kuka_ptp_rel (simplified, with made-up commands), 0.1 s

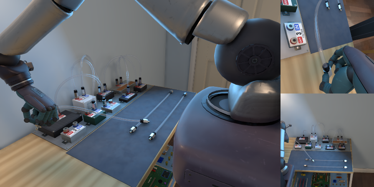R joints -5 61 15 62 -13 78 159, 601 127 140, 15 32 -94, -76 -57 -32, 6, tips 19 32 106, 18 61 107, 6 45 63, -10 43 56, -22 42 51. Torso joints 755. Base. Camera 81 360 451, 46 -79 -40, -87 -49 -3

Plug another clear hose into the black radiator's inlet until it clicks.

PTP_REL {A1 -1.88, A2 1.03, A3 -1.78, A4 -2.25, A5 -2.32, A6 -0.04, A7 0.44}
GRIP(0.0)
SET_thumb({thumb_x -0.1, thumb_y 0.9, thumb_z -0.4})
SET_index({index_x -0.4, index_y -1.5, index_z -1.1})
